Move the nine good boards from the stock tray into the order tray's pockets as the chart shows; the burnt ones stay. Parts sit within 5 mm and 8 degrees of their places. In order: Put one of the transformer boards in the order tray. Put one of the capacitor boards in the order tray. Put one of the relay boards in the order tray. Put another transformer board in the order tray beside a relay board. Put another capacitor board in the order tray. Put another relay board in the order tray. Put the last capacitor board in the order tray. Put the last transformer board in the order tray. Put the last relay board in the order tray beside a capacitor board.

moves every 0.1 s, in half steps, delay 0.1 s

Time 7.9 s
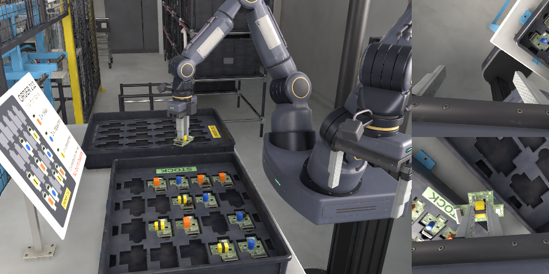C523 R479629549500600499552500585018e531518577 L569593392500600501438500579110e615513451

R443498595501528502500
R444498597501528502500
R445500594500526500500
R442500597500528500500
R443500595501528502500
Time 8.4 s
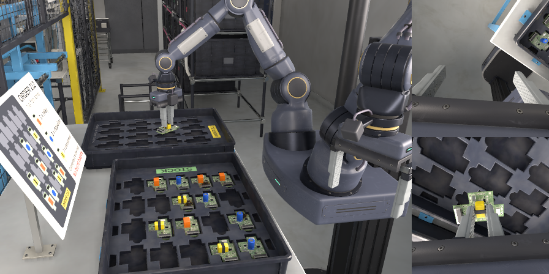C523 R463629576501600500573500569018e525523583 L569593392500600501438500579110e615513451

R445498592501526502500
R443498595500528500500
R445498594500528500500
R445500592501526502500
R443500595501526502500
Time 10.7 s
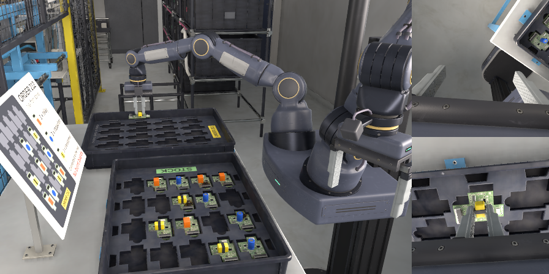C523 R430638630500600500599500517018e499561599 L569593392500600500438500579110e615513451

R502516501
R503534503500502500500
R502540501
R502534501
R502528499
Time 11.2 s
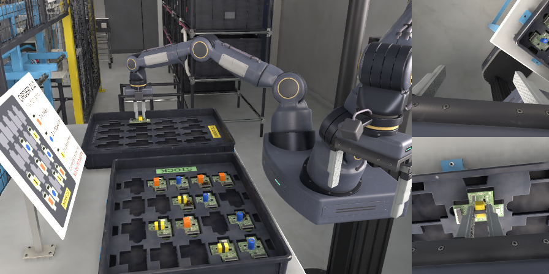C523 R430644631500600500599500516018e499564600 L568593392500600500438500579110e615513451

R502520499500500500516
R502508499
hold
hold
hold
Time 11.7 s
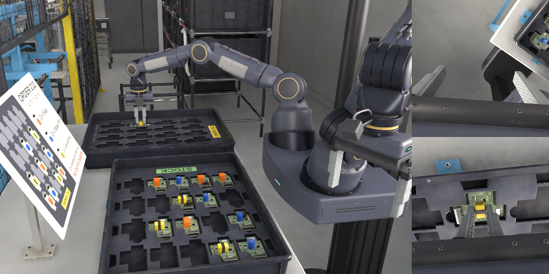C523 R430648631500600500599500516018e498566600 L569593392500600500438500579110e615513451

hold
hold
hold
R500486500
R501470498500498500500
R507446488500488500500
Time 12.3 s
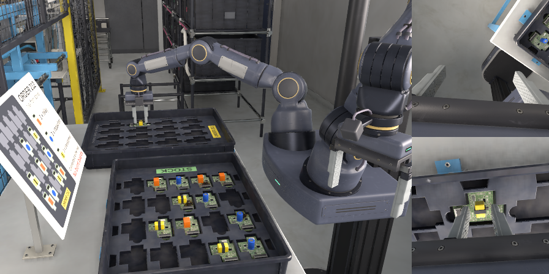C523 R430648631500600500599500516034e498566600 L569593392500600500438500579110e615513451

R515430473500478500500
R525438444500470500500
R535460418500466500500
R542478404500466500500e539422471
R541490402500466500500
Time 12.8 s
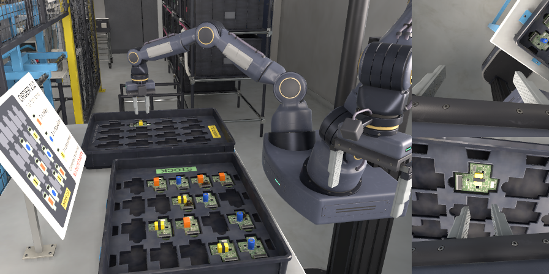C523 R434634619500600500593500537034e504548594 L569593392500600500438500579110e615513451

R542496399500466500500
R542498397500466500500
R542498399499466498500
R542498404499466498500
R541500402498466501500
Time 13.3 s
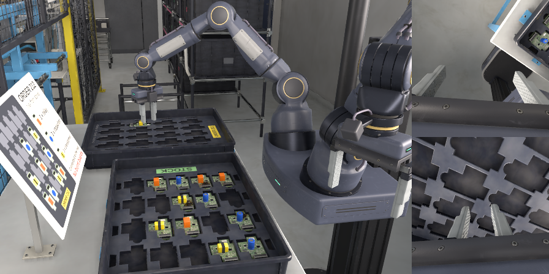C523 R444633594500600501578500563034e513534586 L569593392500600500438500579110e615514451

R542498399498464501500
R542498399500464500500
R543498401500466500500
R542500399499466498500
R541498402499466498500
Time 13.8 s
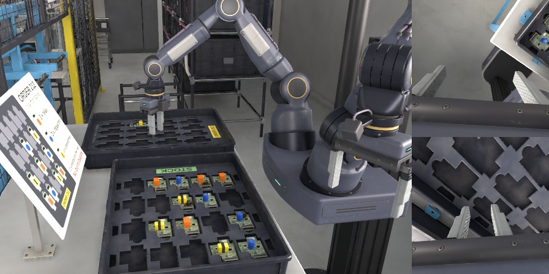C523 R456633563499600500550500587034e518527578 L569593392500600500438500579110e615514451

R542498399500466500500
R543498401500466500500
R543500401500466500500
R540500406500466500500
R541500402498466499500
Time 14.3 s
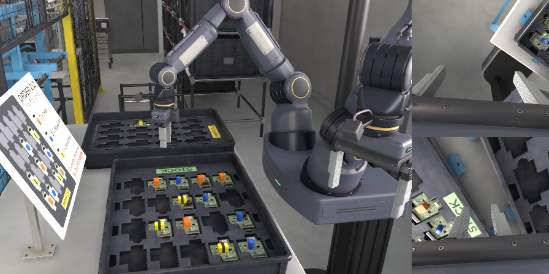C523 R467633536500600501519499598034e519525568 L569593392500600500438500579110e615514451

R543502401498466499500
R539508409500468500500
R535514422500472500500
R524518449498480501500
R512516478498488501500
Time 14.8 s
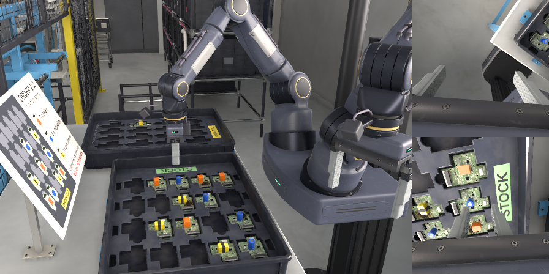C523 R477635510500600501489499599034e518527556 L569593392500600501438500579110e615514451

R506510492
R502502499500498500500
hold
hold
hold
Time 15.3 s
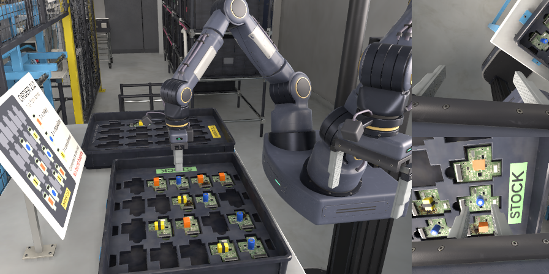C523 R479637507500600500483500598034e517528553 L569593392500600501438500579110e615514451

hold
R501500504
hold
R501500504
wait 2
R502516501
R504534501e484516495
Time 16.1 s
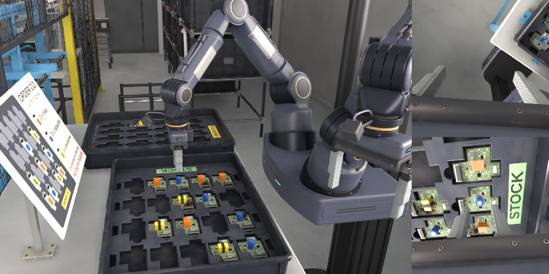C523 R478638507500600500483500599034e517529553 L569593392500600501438500579110e615514451

R504540501
R502538501
R502526501
R503518503
R501508502
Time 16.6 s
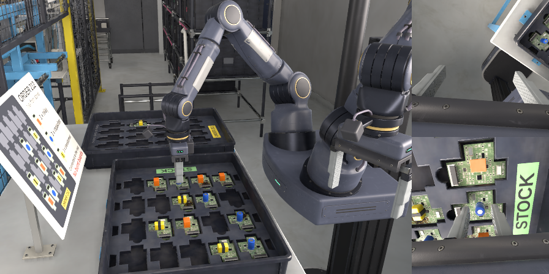C523 R479647507500600500483500599034e513533551 L569593392500600501438500579110e615514451

R501502502
hold
R502500501500500500475
hold
R501498502
hold
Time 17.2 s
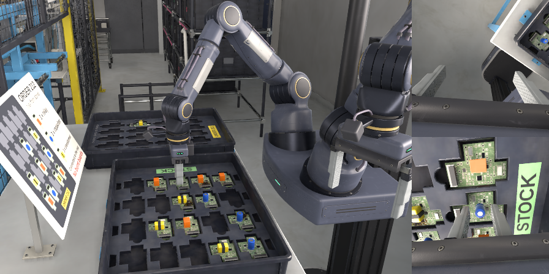C523 R479648507500600500483500599033e512534550 L569593392500600501438500579110e615514451

hold
hold
R502498501498500501494
hold
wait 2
R501486502
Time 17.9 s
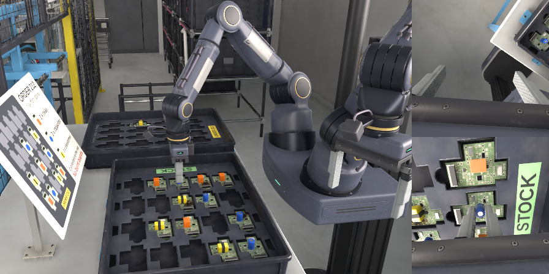C523 R479648507500600500483500599015e512533551 L569593392500600501438500579110e615514451

R501470504500502500500
R501444510500510500500
R498424521500520500500
R492424550500528500500
R487444579500532500500
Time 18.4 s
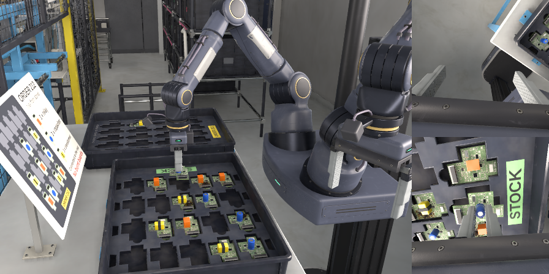C523 R479637509500600500491500600015e517528555 L569593392500600501438500579110e615514451

R484466597500536500500
R483486608502536499500
R483496608500534500500
R483500608500534500500
R482500610500534500500
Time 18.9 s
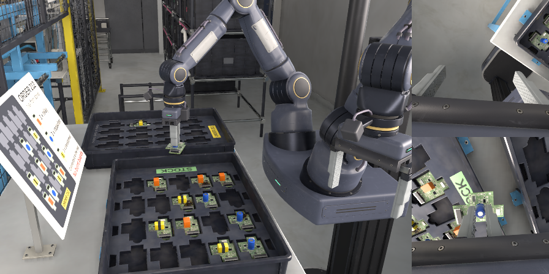C523 R475629532500600500520500598015e525521570 L569593392500600501438500579110e615514451

R482500610500534500500
R483498608500534500500
R483498608502534499500
R483498608502534499500
R481498608500534500500
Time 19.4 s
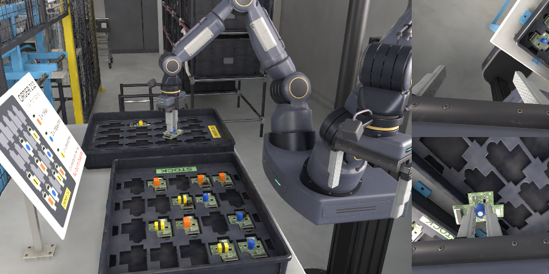C523 R469629565500600500554500584015e528521581 L569593392500600501438500579110e615514451

R481498608500534500500
R483500608501534502500
R482500606501536502500
R482498610500536500500
R483498608502534499500
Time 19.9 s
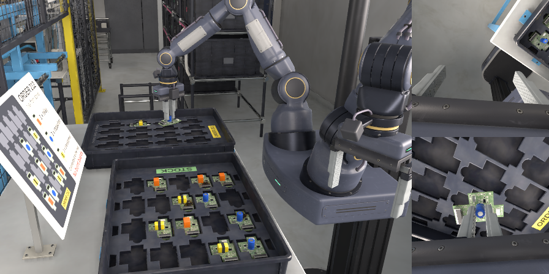C523 R464629594500600499578500562015e527524589 L569593392500600501438500579110e615514451

R482500606502534501500
R483504610500534500500
R484508603500532500500
R485520595501532502500
R489530579501528502500
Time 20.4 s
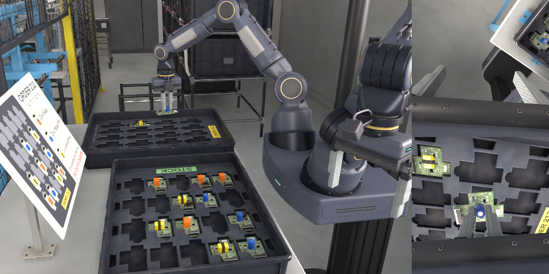C523 R459630624501600499594499534015e520532596 L569593392500600501438500579110e615514451

R494532548500520500500
R498526520502512499500
R499514504502506501500
hold
hold
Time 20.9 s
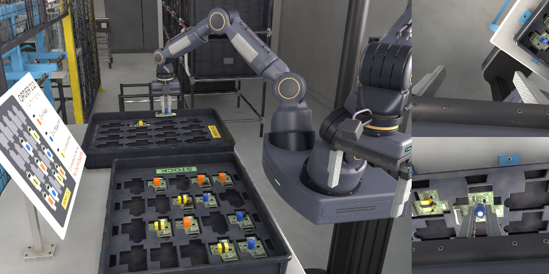C523 R457637636500600500599500517015e514539601 L568593392500600500438500579110e615514451

hold
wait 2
R504498499
R503498497
hold
hold
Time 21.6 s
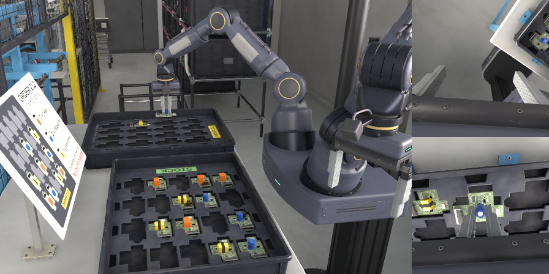C523 R457637635500600500599500517015e515539600 L569593392500600500438500579110e615514451

hold
R502516501
R502534501
R502540499
R502536499
R502528499
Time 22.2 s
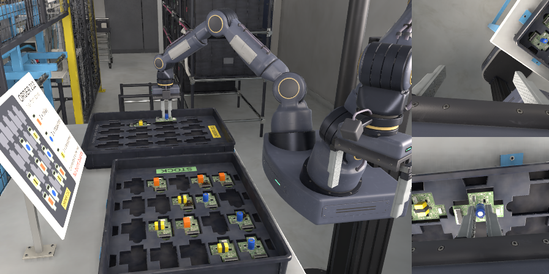C523 R457644636500600500599500517015e513542601 L568593392500600500438500579110e615514451

R502518499500500500519
R502508499
hold
hold
hold
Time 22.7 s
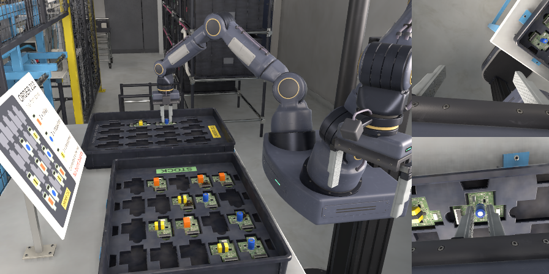C523 R457648635501600500599500517027e511544602 L568593392500600500438500579110e615514451

hold
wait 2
R502484501
R504468499501498502500
R509446487501488502500
R514430471500478500500e537454493
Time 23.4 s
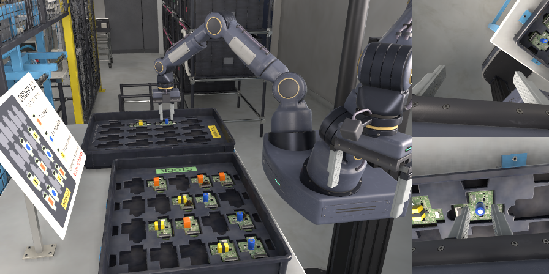C523 R457645636500600500598500518034e512542601 L568593392500600500438500579110e615514451

R527438444500470500500
R540460419499466498500
R544480405499466498500
R546492404500466500500
R549498401500466500500
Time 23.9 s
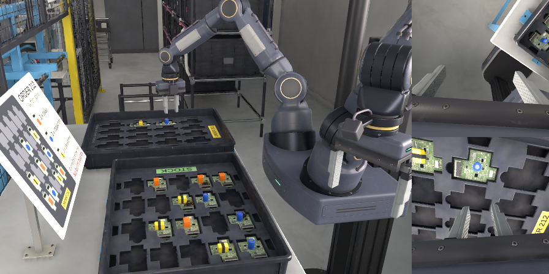C523 R465633618500600500590500544034e524528596 L569593392500600500438500579110e615514451

R549498399500466500500
R545498402498466499500
R547498400498466499500
R547500402500466500500
R547500402500466500500
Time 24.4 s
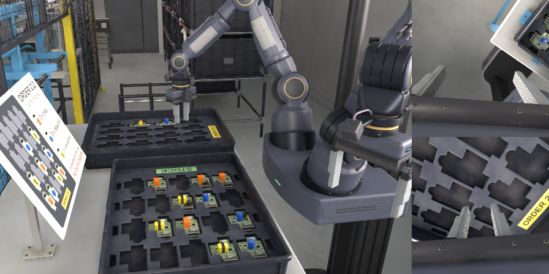C523 R477632591500600500571500571034e534520590 L569593392500600500438500579110e615514451

R545498402499466498500
R547498402499466498500
R547500402498466501500
R546500404498466501500
R547498402500466500500
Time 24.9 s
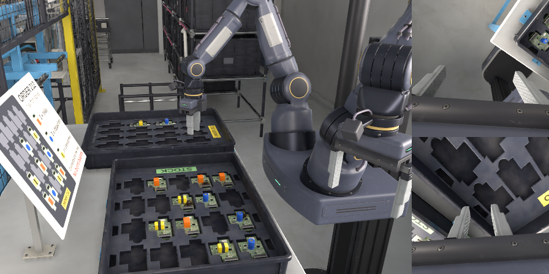C523 R489632564500600500544500590034e538516584 L569593392500600500438500579110e615514451

R547498402500466500500
R547500402499466498500
R547500402499466498500
R547500402498466501500
R546502404498466501500
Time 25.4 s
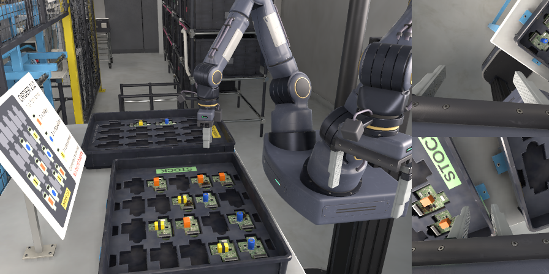C523 R501632539500600501516499599034e537515574 L569593392500600500438500579110e615514451

R543508409499468498500
R537516422499472498500
R526520448498480501500
R515518474498488501500
R506510492498494499500
